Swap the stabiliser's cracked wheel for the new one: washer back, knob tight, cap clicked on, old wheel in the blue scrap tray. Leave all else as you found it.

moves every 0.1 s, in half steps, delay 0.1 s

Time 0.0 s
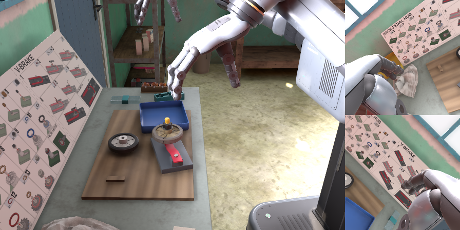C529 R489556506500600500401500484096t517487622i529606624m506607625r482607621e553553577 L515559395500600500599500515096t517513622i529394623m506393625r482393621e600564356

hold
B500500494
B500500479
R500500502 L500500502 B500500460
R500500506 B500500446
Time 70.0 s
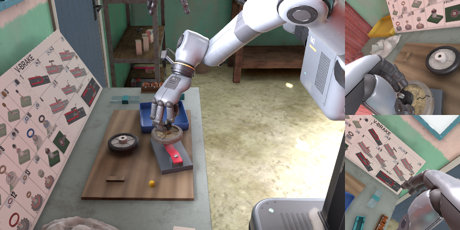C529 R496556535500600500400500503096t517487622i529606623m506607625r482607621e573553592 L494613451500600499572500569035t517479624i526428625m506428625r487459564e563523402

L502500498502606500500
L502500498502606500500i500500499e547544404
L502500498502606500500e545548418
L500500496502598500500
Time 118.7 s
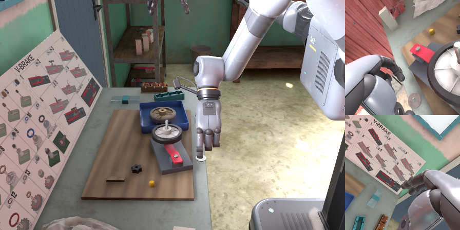C529 R496556535500600500400500503096t517487622i529606623m506607625r482607621e573553592 L519630441500600500500500600031t517486611i527422612m506456575r487460567e564514429

L500504500t500496500i500504499m500500498r500500499
L500504500t500498500m500500499r500500501
L500504500t501497499i500504499r500500499
L500506500t501488496i499512495m500500498r500500498
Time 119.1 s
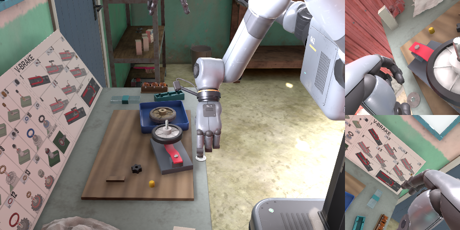C529 R496556535500600500400500503096t517487622i529606623m506607625r482607621e573553592 L519631441500600500500500600022t517480608i526427609m506456574r487460567e564514429

L500506500t500499500i500502500m500500501r500500501
L500506500t500496499i500505499m500500499r500500499e500500508
Lt499505501i500494502m500500502r500500501
L500502500i500496501m500500501
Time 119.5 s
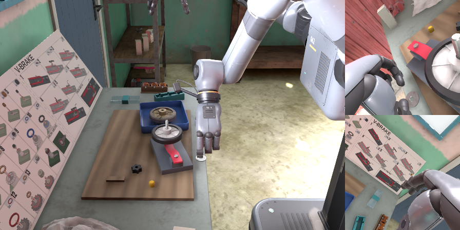C529 R496556535500600500400500503096t517487622i529606623m506607625r482607621e573553592 L519632441500600500500500600013t518474607i526434608m506456574r487460566e564515431

Lr500500501
hold
hold
L502508500
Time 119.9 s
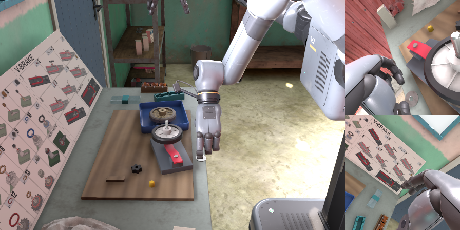C529 R496556535500600500400500503096t517487622i529606623m506607625r482607621e573553592 L519632441500600500500500600018t517478607i526430609m506456575r487460567e563515431

L502516500498498500500
L500520500
L498520500498500502500
L500520500
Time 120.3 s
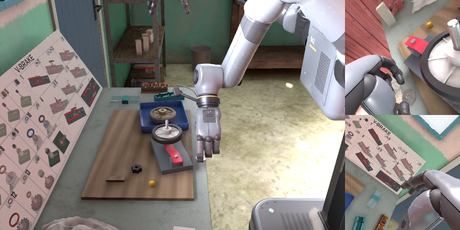C529 R496556535500600500400500503096t517487622i529606623m506607625r482607621e573553592 L519636441500600499499501600018t517478607i526429609m506456575r487460567e562516432

L502518500
L500510500500500500500
hold
hold
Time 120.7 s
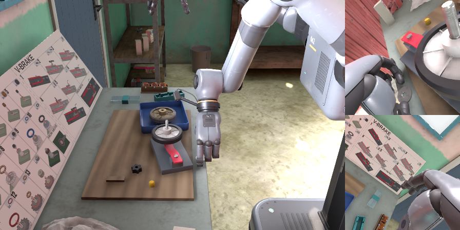C529 R496556535500600500400500503096t517487622i529606623m506607625r482607621e573553592 L519639441500600498500502600018t517478607i526429609m506456575r487460567e560519434

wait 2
L500502500
L500504500
L500504500
hold
Lt501500501
hold
Lt501501501
L500506500
Li500500501
hold
Lt500496501i499505501
L500504500
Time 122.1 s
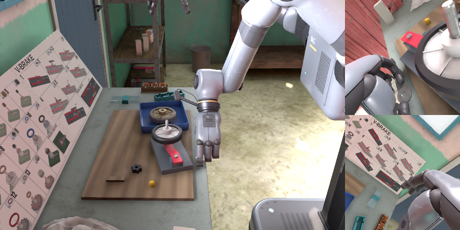C529 R497556535500600500400500503096t517487622i529606623m506607625r482607621e573553592 L519639441499600498500502600018t517478607i526430609m506456575r487460567e560519434

hold
L502506498t500497500i499505500
Li499505500
Lt500502500i500501500
L502506498t501500499i500502498m500500499r500500499
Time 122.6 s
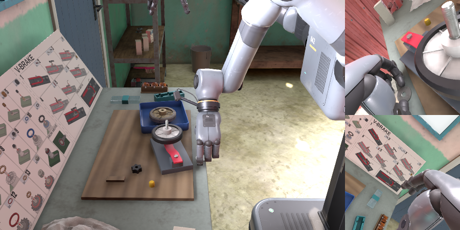C529 R497556535500600500400500503096t517487622i529606623m506607625r482607621e573553592 L519639441499600498500502600013t517475607i526436609m506456575r487460567e560519434

Lt501498499i500503498m500500497r500500497
hold
R500500498 Lt500497500i500504499m500500497r500500497
L500504498m500500497r500500497
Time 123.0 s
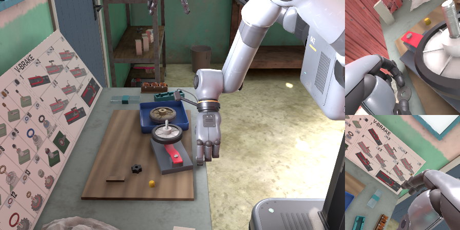C529 R497556535500600500400500503096t517487622i529606623m506607625r482607621e573553592 L519639441499600499500501600012t518474607i526435609m506456572r487460564e560519434

hold
Lm500500497r500500497
hold
Lm500500497r500499498
hold
Lm500500497r500499498
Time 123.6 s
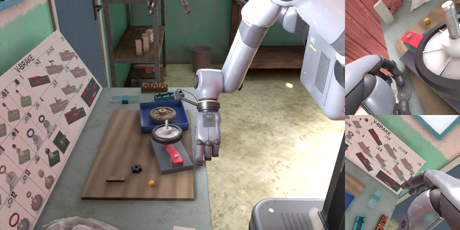C529 R497556535500600500400500503096t517487622i529606623m506607625r482607621e573553592 L519639441499600499500501600012t517474607i526435609m506456567r487459559e560519434

L502502498
L502496498
L500492498
L498486500
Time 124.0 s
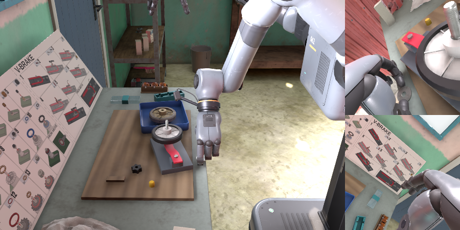C529 R496556535500600500400500503096t517487622i529606623m506607625r482607621e573553592 L520638440500600498500502600012t517474608i526435609m506456565r487458558e560518433

L498484502
R500500502 L496482502
L496486500
R500500500
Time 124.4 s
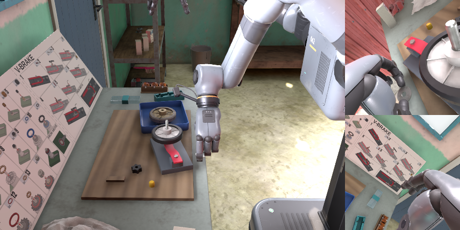C529 R496556535500600500400500503096t517487622i529606623m506607625r482607621e573553592 L519635441500600499500501600012t517474608i526435609m506456565r487458558e562517432

hold
L500500500
hold
L500488500
L500466500
L498446500
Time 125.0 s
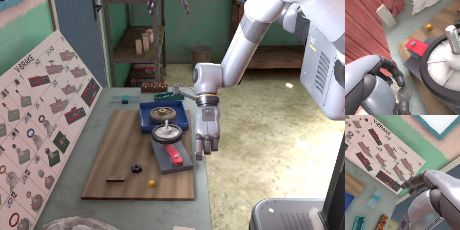C529 R496556535500600500400500503096t517487622i529606623m506607625r482607621e573553592 L519633441500600498500502600012t517474608i526435609m506456565r487458558e563515431

L498436500
L494430502500502500500
L490430503500504500500
L484432505500512500500
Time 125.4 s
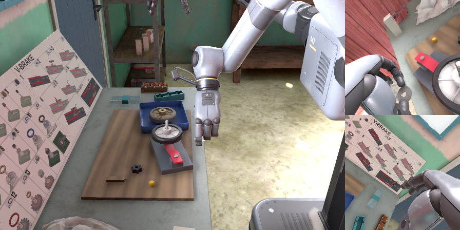C529 R496556535500600500400500503096t517487622i529606623m506607625r482607621e573553592 L518618441499600499501501600012t517474608i526435609m506456565r487458558e570509426

L480438507498524498500
L473446509498534498500e516492465
L463454514500536500500e501508448
L455470514500536500500e485524445
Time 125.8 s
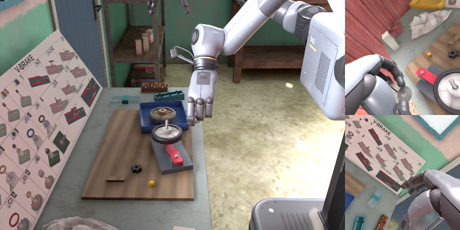C529 R497556535500600500400500503096t517487622i529606623m506607625r482607621e573553592 L513605443500600498520502598012t517474608i526435609m506456565r487458558e574507418

L447486515500536500500e474530457
L445498517500536500500e474530470
L447504521500538502500e473530476
L455506518500538502500e481526477
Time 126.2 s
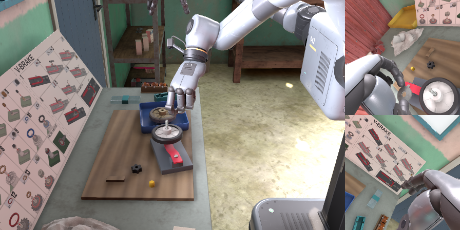C529 R496556535500600500400500503096t517487622i529606623m506607625r482607621e573553592 L501603446500600498546502589012t517474608i526435609m506456565r487458558e568514411

L465504512500538500500
L478504507502528500500
L492502504502512502500
hold
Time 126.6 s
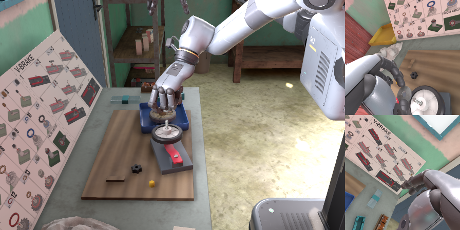C529 R496556535500600500400500503096t517487622i529606623m506607625r482607621e573553592 L495604449500600498565502576012t517474608i526435609m506456565r487458558e567516408

hold
L500500500500500500500
L500500500
hold
L502506500
